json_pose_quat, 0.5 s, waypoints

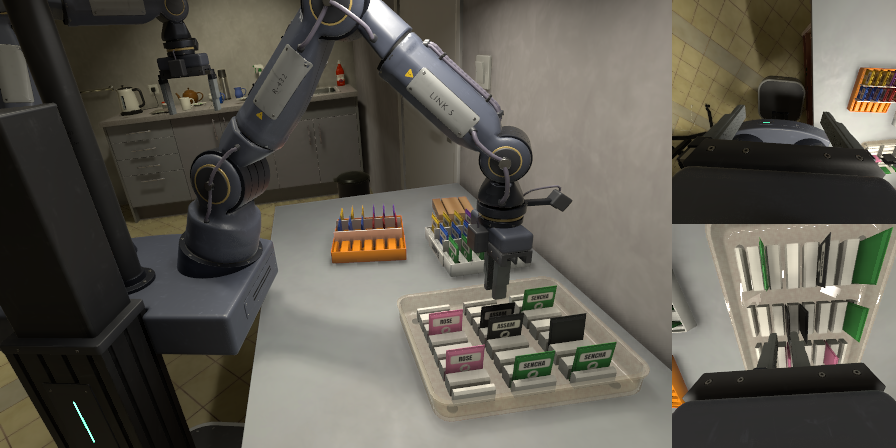R -18 -650 103, 0 1 -100, -97 -24 0, 18. L 377 -1 381, 0 0 -100, 0 -100 0, 110. Base. Camera -605 -508 500, 89 17 -41, 13 -99 -11
{"right": {"position": [-0.018, -0.650, 0.103], "rotation": [0.003, -0.789, 0.615, 0.002], "gripper": 0.018}, "left": {"position": [0.377, -0.001, 0.381], "rotation": [0.001, -1.000, 0.000, 0.001], "gripper": 0.110}, "base": [0.000, 0.000, 0.000]}

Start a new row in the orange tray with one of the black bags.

{"right": {"position": [-0.026, -0.656, 0.103], "rotation": [-0.001, -0.781, 0.625, 0.002]}}
